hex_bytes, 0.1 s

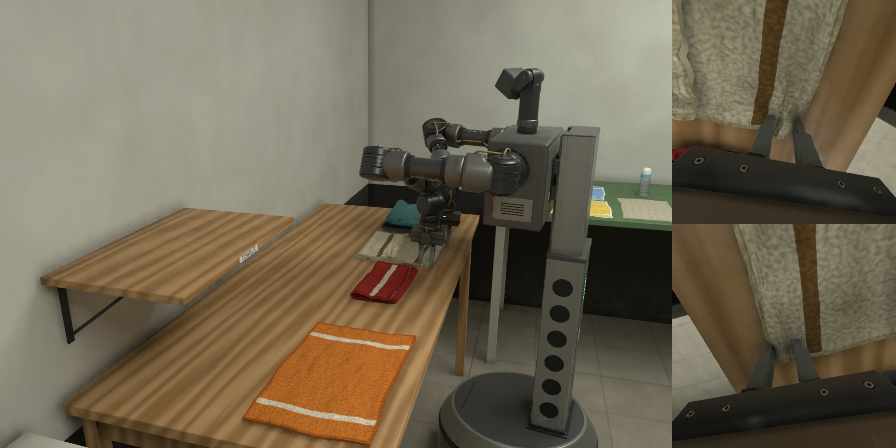R 397 751 2096, -5 100 2, -93 -6 36, 26. L 302 750 1886, -4 100 2, 93 4 -37, 26. Base. Camera 765, -1 31 95, 100 2 0

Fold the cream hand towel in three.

7F58127FF800800800D467FF7E8803800800800D10800800800
